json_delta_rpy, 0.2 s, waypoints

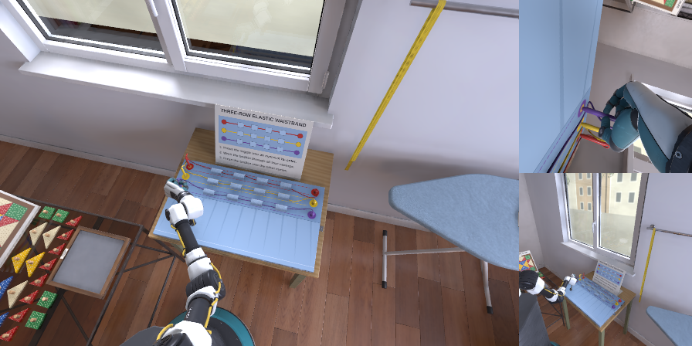R 647 -385 45, 72 -53 -45, 60 80 2, 0, tips 16 37 106, 19 55 109, 7 45 63, -10 43 56, -22 42 51. Base. Camera -13 -364 1118, 40 -27 -88, -58 -81 -1

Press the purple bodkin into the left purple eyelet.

{"arm": {"position": {"x": -2.2, "y": -0.8, "z": -3.4}, "rotation": {"roll": 0.0, "pitch": 0.7, "yaw": 0.1}, "thumb": {"thumb_x": 4.9, "thumb_y": 19.0, "thumb_z": -11.1}, "index": {"index_x": 5.0, "index_y": -20.1, "index_z": -15.3}, "middle": {"middle_x": 0.0, "middle_y": 0.0, "middle_z": -0.1}, "ring": {"ring_x": -0.1, "ring_y": 0.1, "ring_z": -0.4}, "little": {"little_x": 0.4, "little_y": 0.0, "little_z": 0.1}}}
